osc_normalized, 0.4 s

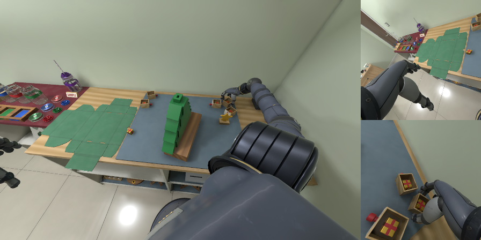R 372 -738 46, 0 0 -100, 99 -15 0, 62, tips 15 8 124, 24 85 125, 6 85 126, -10 41 66, -22 39 59. L 460 180 332, 0 0 -100, -100 0 0, 96, tips 15 12 123, 21 -106 124, 4 -106 125, -13 -107 122, -28 -104 102. Base. Head -42 50. Camera 108 -52 622, 48 -43 -77, -67 -74 0

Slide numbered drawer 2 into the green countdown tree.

[0.000, 0.000, 0.000, 0.000, 0.000, 0.000, 0.33, 0.000, 0.082, -0.006, -0.006, -0.064, 0.001, 0.000, -0.062, -0.006, 0.000, 0.000, 0.000, 0.000, 0.000, 0.000, 0.000, 0.000, 0.000, 0.000, 0.000, 0.000, -1.00, 0.000, 0.000, 0.000, 0.000, 0.000, 0.000, 0.000, 0.000, 0.000, 0.000, 0.000, 0.000, 0.000, 0.000, 0.000, 0.000, 0.000, 0.000, 0.000, 0.000]
